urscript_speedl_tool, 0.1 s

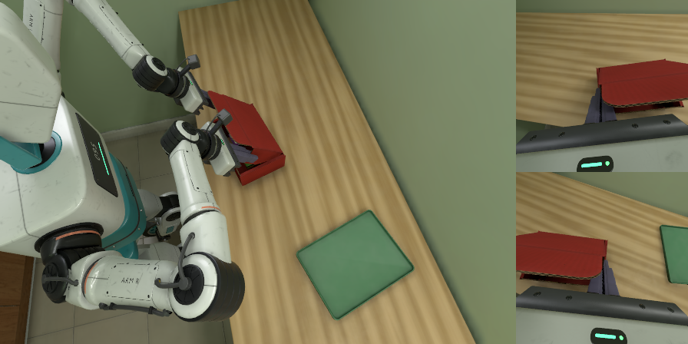R -41 684 362, 52 81 26, 44 1 -90, 2. L -133 683 543, 52 81 26, 46 -1 -89, 2. Base. Camera 1685, -3 91 42, 100 3 0

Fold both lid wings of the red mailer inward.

speedl(in_tool([-0.092, 0.010, 0.046, 0.08, 0.84, -0.02]), a=5) # right
rq_move(254) # right
speedl(in_tool([-0.095, 0.001, 0.046, -0.03, 0.93, 0.07]), a=5) # left
rq_move(255) # left
set_base([0.000, 0.000, 0.00])
